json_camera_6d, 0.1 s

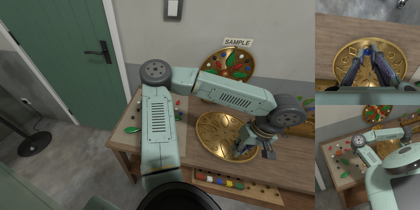R 338 189 493, -1 71 70, -99 -8 8, 17. Base. Camera 1307, 0 -72 -70
{"arm": {"position": [0.338, 0.189, 0.493], "rotation": [-0.114, 0.695, -0.709, -0.993, -0.084, 0.077], "gripper": 0.017}, "base": [0.000, 0.000, 0.000]}

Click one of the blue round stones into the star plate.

{"arm": {"position": [0.342, 0.191, 0.493], "rotation": [-0.115, 0.696, -0.709, -0.993, -0.082, 0.081], "gripper": 0.008}, "base": [0.000, 0.000, 0.000]}
